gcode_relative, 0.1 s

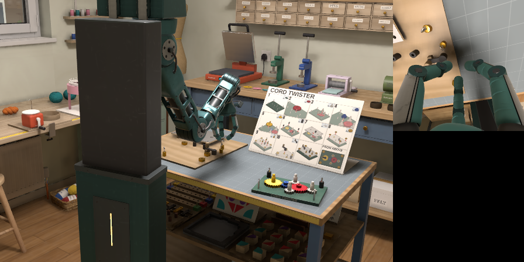R 547 -59 99, 0 -1 -100, -83 -55 0, 27, tips 0 -22 152, 19 11 153, -19 11 152. Base. Camera -1104 -643 651, 88 37 -29, 40 -92 2

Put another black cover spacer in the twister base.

G91 G1 X11.6 Y20.6 Z-1.1 A-0.1 B0.1 C2.2 S26.6
